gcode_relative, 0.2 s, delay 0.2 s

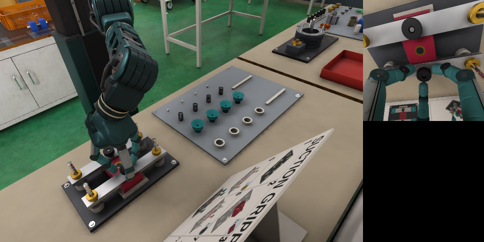R 449 -280 923, 9 -6 -99, 72 69 2, 35, tips 0 -26 152, 22 13 153, -22 13 152. Base. Camera 791 -424 1350, -53 53 -66, 74 67 -6

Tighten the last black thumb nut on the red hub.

G91 G1 X-0.6 Y0.4 Z-0.7 A-1.7 B2.1 C23.7 S34.7
